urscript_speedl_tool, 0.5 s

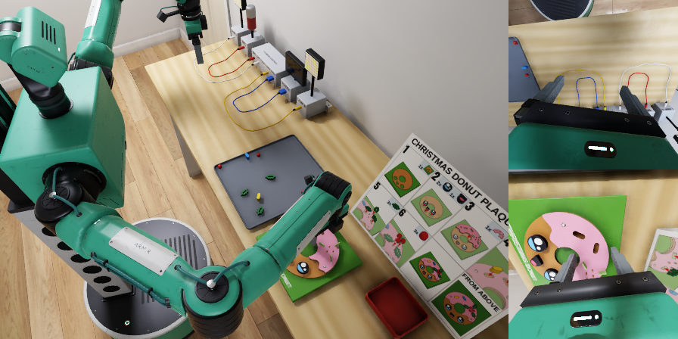R 141 884 484, 0 100 0, 82 0 58, 66. L -232 665 1084, 0 100 0, -21 0 98, 110. Base. Camera 925, -4 77 63, 100 6 0

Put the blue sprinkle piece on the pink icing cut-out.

speedl(in_tool([0.201, 0.004, -0.046, 0.00, 0.00, 0.06]), a=5) # right
rq_move(101) # right
speedl(in_tool([0.000, 0.000, 0.000, 0.00, 0.00, 0.00]), a=5) # left
rq_move(0) # left
set_base([0.000, 0.000, 0.000])
